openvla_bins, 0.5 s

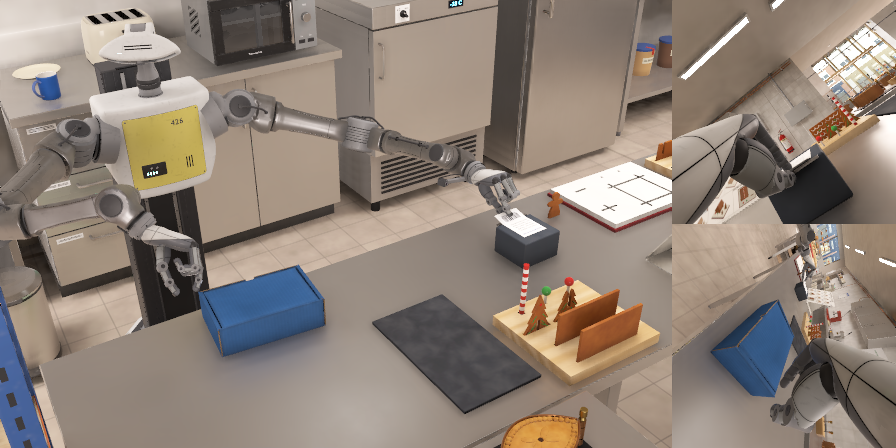R -327 137 1607, 21 98 -6, 95 -19 26, 14, tips 15 29 134, 16 72 136, 7 47 80, -11 44 71. L 452 -31 1948, 41 88 -22, -32 37 87, 0, tips 17 -40 134, 18 -57 136, 7 -47 80, -11 -43 71. Base. Camera 1897, -4 -86 -50

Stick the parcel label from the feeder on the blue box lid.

128 128 128 128 128 128 36 128 128 128 128 128 128 128 128 128 128 128 128 130 111 112 128 128 128 1 129 121 126 129 133 126 128 128 123 128 128 123 128 128 128
